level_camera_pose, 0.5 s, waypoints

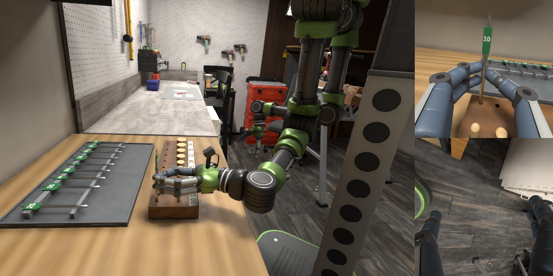R 263 486 1235, -28 93 26, -45 -36 82, 126, tips 0 -75 146, 12 74 147, -12 74 147. L -96 286 490, -98 -2 -20, -20 0 98, 2, tips 0 9 145, 12 -10 146, -12 -10 146. Base. Camera 1177, 2 34 94, 100 -6 0
R566621559472593526455464582126t500500500i500500500m500500500 L476572373402498480480500598002t500500500i500500500m500500500 B500500500

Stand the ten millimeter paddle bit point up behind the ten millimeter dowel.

L476574372402496480480501598000t500497499i500503499m500502499
